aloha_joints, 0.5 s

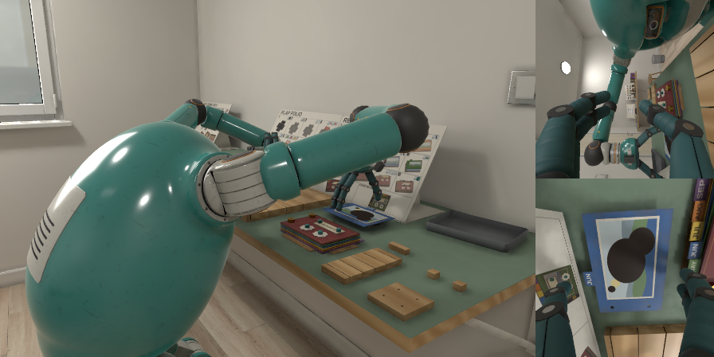R joints 133 55 -88 90 -73 86 64, 553 -93 54, 0 1 -100, -100 3 0, 126, tips 0 -82 141, 12 80 143, -12 80 143. L joints 130 81 -113 98 18 87 61, 413 131 175, -55 -83 3, 6 -8 -100, 39, tips 0 29 146, 12 -28 146, -12 -28 147. Torso joints 317. Base. Camera -255 -822 378, 55 80 -24, 83 -56 0
[2.269, 1.421, -1.964, 1.704, 0.306, 1.523, 1.064, 0.31, 0.000, 0.029, 0.146, 0.012, -0.028, 0.146, -0.012, -0.028, 0.147, 2.328, 0.967, -1.534, 1.569, -1.266, 1.506, 1.118, 1.00, 0.000, -0.082, 0.141, 0.012, 0.080, 0.143, -0.012, 0.080, 0.143, 0.317, 0.000, 0.000, 0.000]

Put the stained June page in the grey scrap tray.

[2.269, 1.421, -1.964, 1.704, 0.306, 1.524, 1.064, 0.31, 0.000, 0.029, 0.145, 0.012, -0.028, 0.146, -0.012, -0.028, 0.147, 2.277, 0.958, -1.551, 1.591, -1.309, 1.455, 1.137, 1.00, 0.000, -0.082, 0.142, 0.012, 0.081, 0.143, -0.012, 0.080, 0.143, 0.317, 0.000, 0.000, 0.000]
